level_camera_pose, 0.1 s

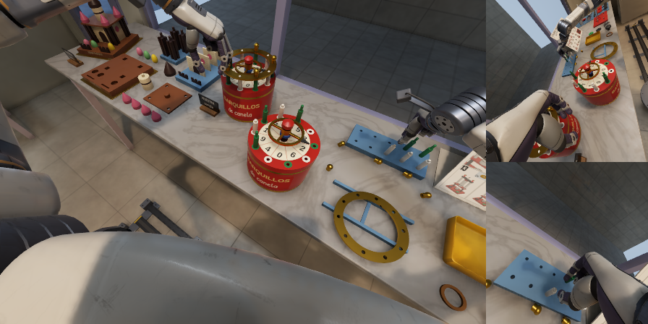R 489 443 379, 4 100 5, 64 -6 77, 9, tips 15 30 125, 15 64 125, 7 44 74, -10 41 66, -21 39 59. L -81 275 466, -1 100 0, -100 -1 0, 33, tips 15 -22 125, 24 -71 126, 6 -71 125, -10 -40 66, -21 -39 60. Camera 550, 0 84 54, 100 0 0
R622611345504600505564494577009t500500500i500500500m500500500r500500500l500500500 L480569366499600500400499500033t500500500i500500500m500500500r500500500l500500500

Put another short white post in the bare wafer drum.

R622613345504600505564493577009i500499500r500500499l499500500
